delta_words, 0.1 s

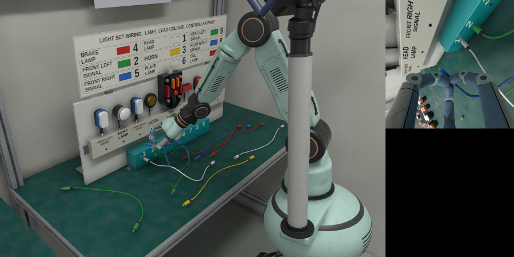R -140 632 1119, -69 72 8, 61 63 -48, 2, tips 0 -8 130, 9 3 133, -9 4 133. Base. Camera 774, 1 44 90, 100 -2 0

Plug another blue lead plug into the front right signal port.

R left 11 up 1 away 39 tipnear 2 cw 12 tipleft 1 close 2t500502499i490496492m511496492 B500500500
